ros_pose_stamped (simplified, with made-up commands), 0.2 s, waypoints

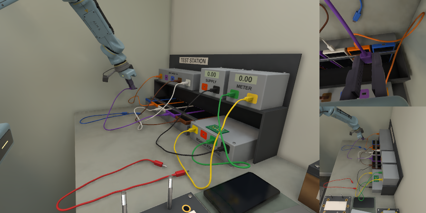R 620 342 138, 41 5 -91, -12 99 0, 15. Base. Camera 380 -433 275, 44 85 -28, 89 -45 2
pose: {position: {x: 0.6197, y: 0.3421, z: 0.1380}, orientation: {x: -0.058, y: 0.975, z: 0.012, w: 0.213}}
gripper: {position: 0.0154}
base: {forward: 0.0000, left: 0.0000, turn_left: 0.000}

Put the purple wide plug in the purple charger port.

pose: {position: {x: 0.7024, y: 0.3171, z: 0.1767}, orientation: {x: -0.028, y: 0.977, z: 0.006, w: 0.213}}
gripper: {position: 0.0003}
base: {forward: 0.0000, left: 0.0002, turn_left: 0.000}
